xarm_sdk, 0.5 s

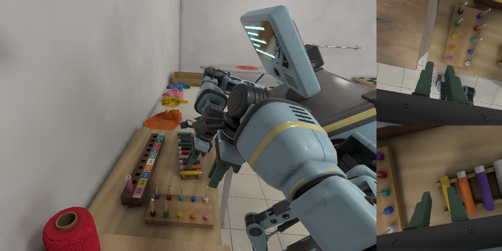R 467 2 77, 37 11 -92, 9 -99 -8, 27. L 395 252 225, 26 1 -97, 1 -100 -1, 21. Base. Camera 441 647 567, 5 -89 -45, -100 -8 4
right.set_servo_cartesian([467.5, 2.4, 76.7, -175.0, -22.3, 3.5])
right.set_gripper_position(211)
left.set_servo_cartesian([395.0, 251.8, 225.2, -179.6, -15.1, 0.4])
left.set_gripper_position(162)
base.move(0.0, 0.0, 0.0)

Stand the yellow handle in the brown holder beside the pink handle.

right.set_servo_cartesian([443.2, -8.7, 64.1, -179.7, -25.1, 9.4])
left.set_servo_cartesian([395.3, 251.6, 225.2, -179.6, -15.1, 0.4])
